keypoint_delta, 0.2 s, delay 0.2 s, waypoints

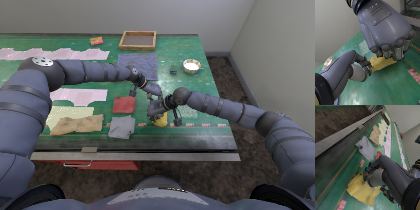R -13 590 329, -2 99 12, -100 -2 0, 0, tips 15 40 123, 23 53 125, 5 50 125, -10 43 56, -22 42 51. L -15 590 433, 2 100 -3, -100 2 2, 0, tips 16 -41 123, 24 -56 126, 5 -55 125, -10 -43 56, -22 -42 51. Base. Head 0 55. Camera 1500, 0 82 57, 100 0 0

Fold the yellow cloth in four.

R490507500498501499498500499t502517493i498490495m500491495r500500500l500500500 L490507502500500496500500496t502484493i497511496m500508495r500500500l500501501 B500500500
